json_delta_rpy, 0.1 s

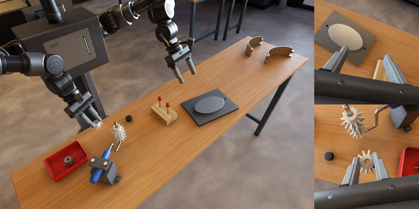R 480 -99 119, 52 20 -83, 37 -93 0, 29. L 602 319 206, 58 6 -81, 11 -99 0, 75. Camera 1062 -208 747, -55 42 -72, 64 77 -5

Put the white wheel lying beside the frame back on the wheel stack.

{"right": {"position": {"x": 11.8, "y": 6.7, "z": 16.0}, "rotation": {"roll": 0.0, "pitch": 0.0, "yaw": 0.2}, "grip": 0.17}}
